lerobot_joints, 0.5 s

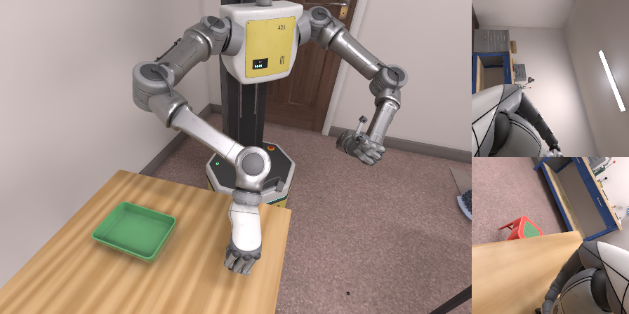R joints 68 60 -85 86 39 -66 68, 769 -434 730, -5 -35 -94, 96 -26 5, 0, tips 19 44 122, 19 57 123, 7 47 76, -11 44 67. L joints 59 34 -82 77 -90 -56 -85, 680 -42 904, 9 -78 62, -99 -12 0, 0, tips 17 -39 134, 18 -61 135, 7 -49 68, -11 -47 60. Torso joints 544. Camera 1016 -536 1273, -70 30 -64, 40 92 -1
{"right_j1.pos": 67.7, "right_j2.pos": 60.3, "right_j3.pos": -84.8, "right_j4.pos": 85.9, "right_j5.pos": 39.5, "right_j6.pos": -66.1, "right_j7.pos": 68.5, "right_grip.pos": 0, "right_thumb_x.pos": 18.6, "right_thumb_y.pos": 44.2, "right_thumb_z.pos": 122.1, "right_index_x.pos": 19.5, "right_index_y.pos": 57.0, "right_index_z.pos": 123.4, "right_middle_x.pos": 7.1, "right_middle_y.pos": 46.9, "right_middle_z.pos": 75.5, "right_ring_x.pos": -10.8, "right_ring_y.pos": 43.8, "right_ring_z.pos": 67.0, "left_j1.pos": 59.2, "left_j2.pos": 34.4, "left_j3.pos": -82.5, "left_j4.pos": 77.2, "left_j5.pos": -90.0, "left_j6.pos": -55.8, "left_j7.pos": -85.3, "left_grip.pos": 0, "left_thumb_x.pos": 16.6, "left_thumb_y.pos": -38.7, "left_thumb_z.pos": 133.8, "left_index_x.pos": 17.5, "left_index_y.pos": -61.1, "left_index_z.pos": 134.6, "left_middle_x.pos": 7.3, "left_middle_y.pos": -48.8, "left_middle_z.pos": 67.7, "left_ring_x.pos": -10.8, "left_ring_y.pos": -47.0, "left_ring_z.pos": 60.3, "t1.pos": 543.6}

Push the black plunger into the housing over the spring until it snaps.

{"right_j1.pos": 69.8, "right_j2.pos": 54.4, "right_j3.pos": -86.7, "right_j4.pos": 79.8, "right_j5.pos": 41.1, "right_j6.pos": -76.2, "right_j7.pos": 69.6, "right_grip.pos": 0, "right_thumb_x.pos": 18.6, "right_thumb_y.pos": 44.2, "right_thumb_z.pos": 121.6, "right_index_x.pos": 19.5, "right_index_y.pos": 57.1, "right_index_z.pos": 122.9, "right_middle_x.pos": 7.1, "right_middle_y.pos": 46.9, "right_middle_z.pos": 75.6, "right_ring_x.pos": -10.8, "right_ring_y.pos": 44.0, "right_ring_z.pos": 68.3, "left_j1.pos": 59.2, "left_j2.pos": 34.4, "left_j3.pos": -82.5, "left_j4.pos": 77.1, "left_j5.pos": -90.1, "left_j6.pos": -55.8, "left_j7.pos": -85.2, "left_grip.pos": 0, "left_thumb_x.pos": 13.6, "left_thumb_y.pos": -73.7, "left_thumb_z.pos": 116.8, "left_index_x.pos": 24.5, "left_index_y.pos": -27.2, "left_index_z.pos": 115.6, "left_middle_x.pos": 7.2, "left_middle_y.pos": -48.8, "left_middle_z.pos": 67.6, "left_ring_x.pos": -10.8, "left_ring_y.pos": -46.4, "left_ring_z.pos": 60.4, "t1.pos": 543.6}
